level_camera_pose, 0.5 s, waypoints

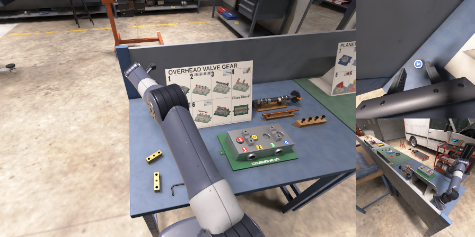R -138 575 767, 20 82 53, 93 1 -36, 48. Base. Head -11 46. Camera 666, 0 72 70, 100 0 0
R465644442520582553593501464048 B500500500 E500500

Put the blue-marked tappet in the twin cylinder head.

R468652447519582554593501464048
